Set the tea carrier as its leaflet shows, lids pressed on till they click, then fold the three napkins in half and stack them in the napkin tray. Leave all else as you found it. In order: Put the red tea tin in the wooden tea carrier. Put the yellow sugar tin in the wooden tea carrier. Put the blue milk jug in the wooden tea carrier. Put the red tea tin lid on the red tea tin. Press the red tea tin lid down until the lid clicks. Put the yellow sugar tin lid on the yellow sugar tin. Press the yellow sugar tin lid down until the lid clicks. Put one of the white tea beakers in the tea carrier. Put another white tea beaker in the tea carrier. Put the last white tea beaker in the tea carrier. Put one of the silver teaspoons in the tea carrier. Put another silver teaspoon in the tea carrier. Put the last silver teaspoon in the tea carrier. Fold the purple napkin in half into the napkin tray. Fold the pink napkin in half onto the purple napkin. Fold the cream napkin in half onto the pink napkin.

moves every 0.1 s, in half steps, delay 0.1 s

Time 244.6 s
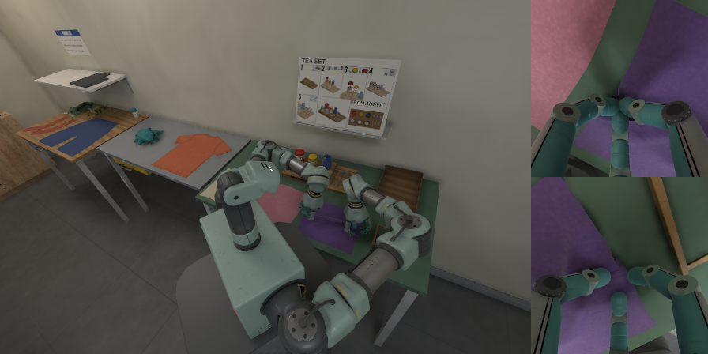C542 R564719400510599487500487401025t500480645i518510646m482510646e571642341 L517720425484599503586513550000t500508642i506496642m496499639e475656470

R499492497 L499494497
R501486498t500496502 L499492497
R501484498 L499486497
R500482500t500500501 L499484497
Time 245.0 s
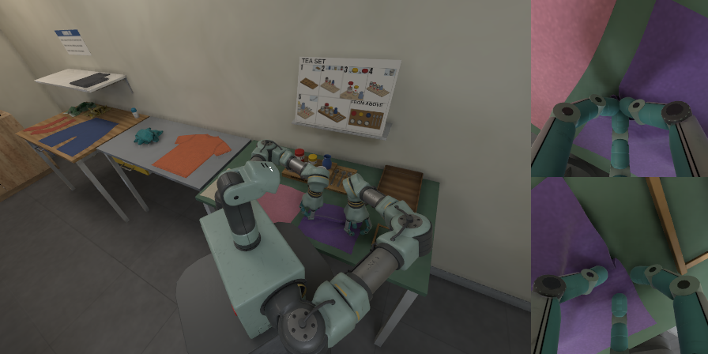C542 R564718400510599487501487401029t500476647i519511647m481511647e571641341 L517719425484599503586513550000t500508643i506496642m496499639e475656470

R503484503t500501499 L499482497
R506486511497500501500 L499480497
R514490520497500503500t500501499 L501480498
R518494531495500502500 L501480498
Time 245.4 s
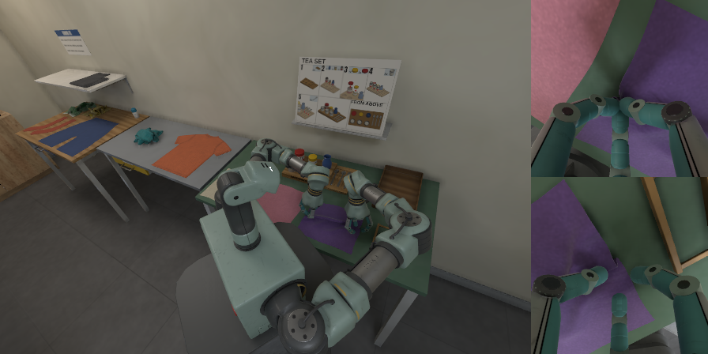C542 R565716401510599487501486401029t500477646i519511647m481511647e571640341 L517717425484599503586513550000t500508643i506496642m496499639e475655470

R522496537495500502500 L499482497
R523496539495500502500 L499482497
R524494542495500502500
R525494540495500502500
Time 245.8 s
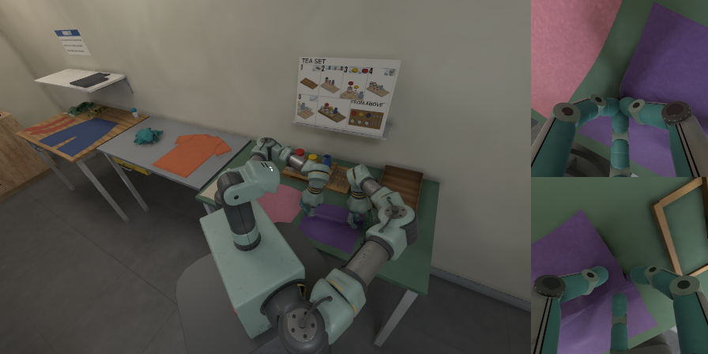C542 R569715408508598483501483401029t500477646i519511647m481511647e566640348 L517714425484599503586513550000t500508643i506496642m496499639e475653471

R522496537495500502500
R517496528
R509496516499500502500
hold
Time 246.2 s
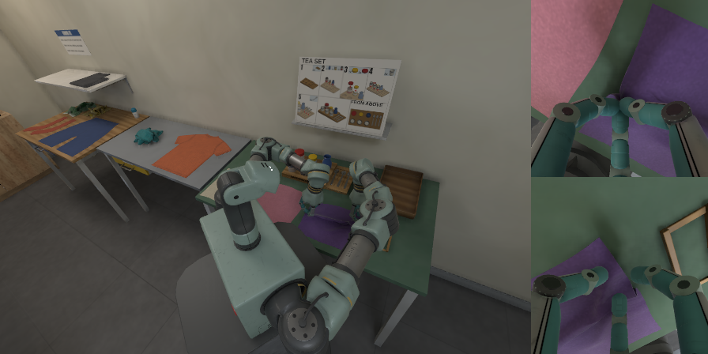C542 R572715414506598480501480402029t500477646i519511647m481511647e557643357 L517714426484599503586513550000t500508643i506496642m496499639e475653471

hold
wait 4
R498498495
hold
hold
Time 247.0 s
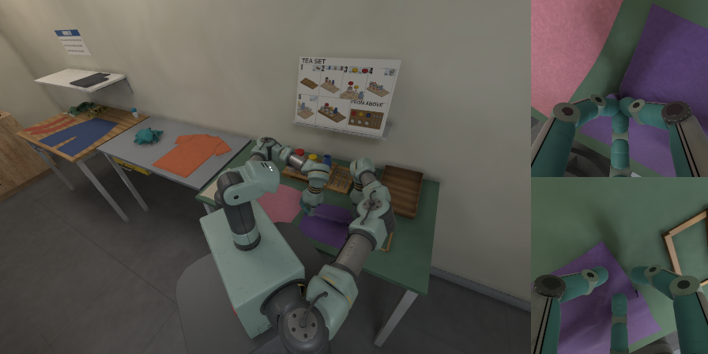C542 R573715415506598480501480402029t500477646i519511647m481511647e556643358 L517714425484599503586513550000t500508643i506496642m496499639e475653471

hold
R498498495503500497500
R498498495506500496500
R498498495511500494500
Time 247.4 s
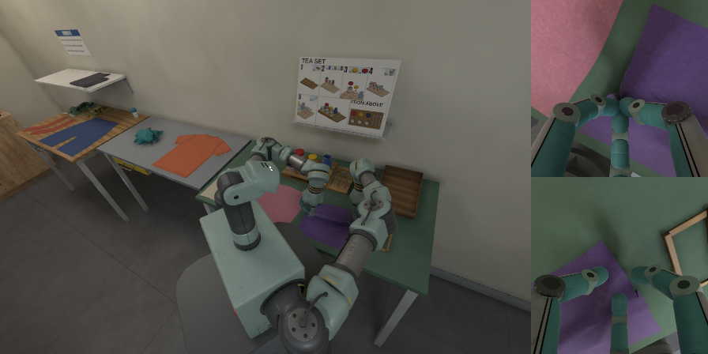C542 R573715415507598481501481402029t500477646i519511647m481511647e556643358 L517714425484599503586513550000t500508643i506496642m496499639e475653471

R497500497514500491500
R497500497517500489500
R494500498519500490500
R497500497516500491500
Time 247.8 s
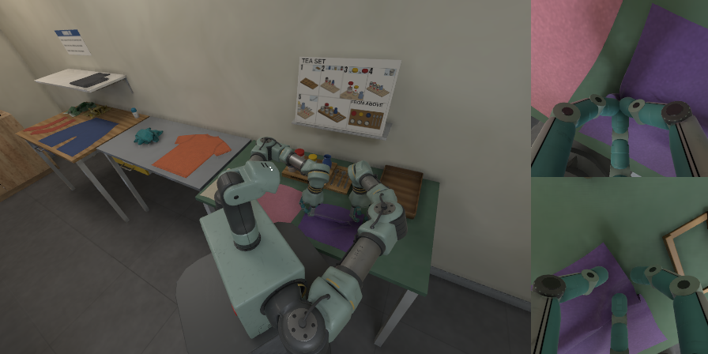C542 R573715415512599489500489401029t500477646i519511647m481511647e561642353 L517714425484599503586513550000t500508643i506496642m496499639e475653471

R497500497516500493500
R497500497513500494500
R497500497510500495500
R497504497506500496500
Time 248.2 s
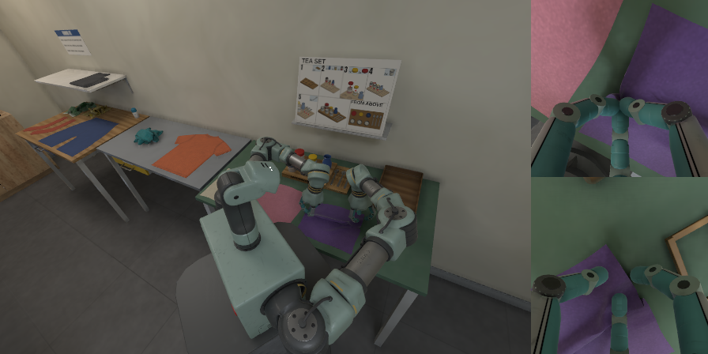C542 R572716415516599498500498400029t500477646i519511647m481511647e566641348 L517714425484599503586513550000t500508643i506496642m496499639e475653471

R499510497
R499512497
R499510497
R499506497
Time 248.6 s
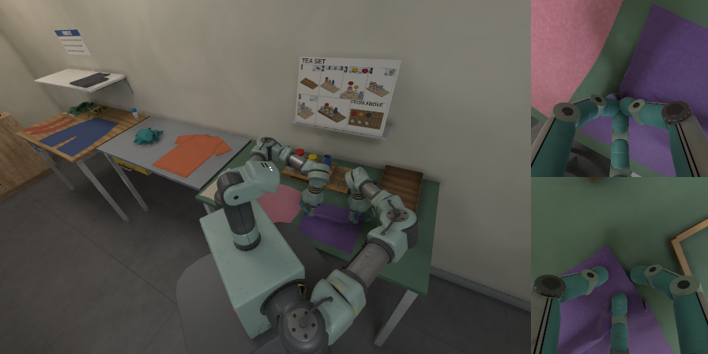C542 R572718415518598500500500400029t500477646i519511647m481511647e567643347 L517714425484599503586513550000t500508643i506496642m496499639e475653471

R499504497
R500502500 L502498501
R502500505 L504498506
R505500509 L505498509
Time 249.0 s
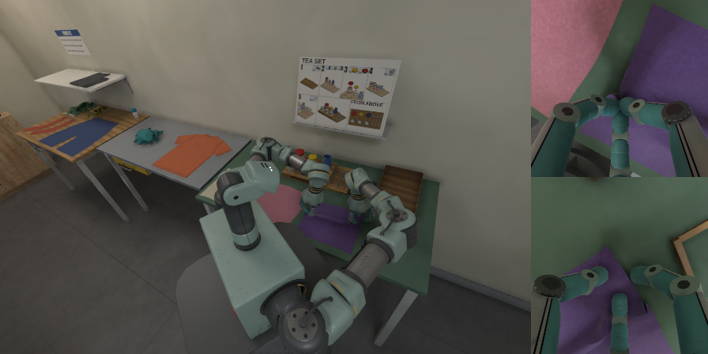C542 R572719415518598500500500400029t500477646i519511647m481511646e566643347 L517714426484599503586513550000t500508643i506496642m496499639e475653471

R507500509 L505500509
R507500509 L505500509
R507500509m499498500 L507502509
R507500509 L507502509
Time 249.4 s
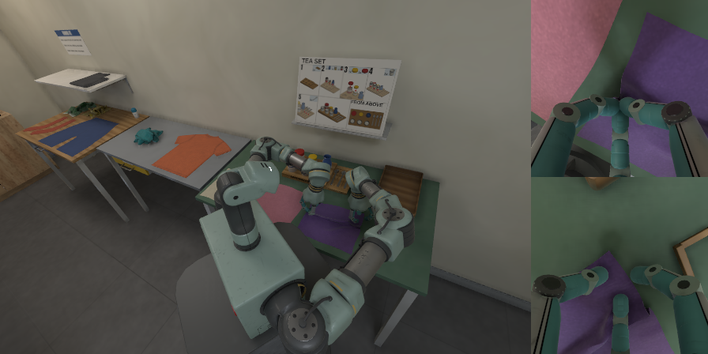C542 R574719417518598499500499400029t500477646i519511647m481513647e565644349 L518714428484599503586513550000t500508643i506496642m496499639e474653471

R507500509m499497500 L507502509
R507500509 L505504509
R507500509 L505504509
R507500509m500497500 L505506509
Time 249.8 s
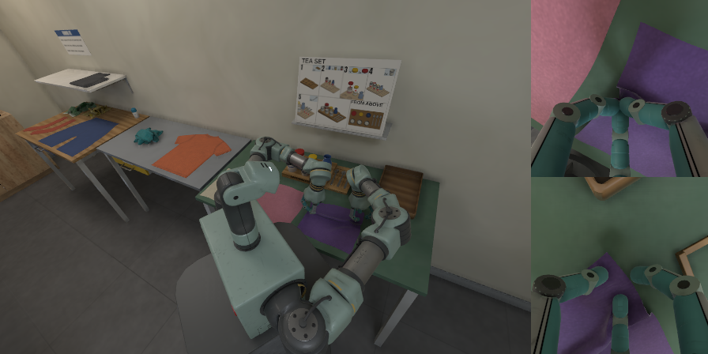C542 R575719419518598499500499400030t500477646i519511647m480513647e563644351 L519715430484599503586513550000t500508643i506496642m496499639e474653471

R507500509m500496500 L505506509
R505500509 L505508509
R507500509 L506508511
R506500511 L506510511
